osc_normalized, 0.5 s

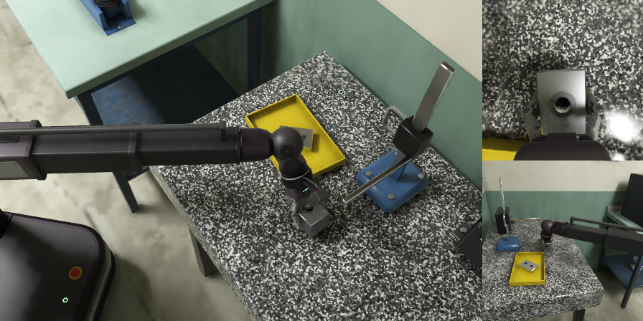R 966 97 35, 39 -40 -83, -71 -70 0, 56. Camera 912 -403 1037, -11 52 -84, 98 18 -1

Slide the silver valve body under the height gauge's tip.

[0.302, -0.077, -0.072, 0.129, 0.128, 0.015, -0.31]
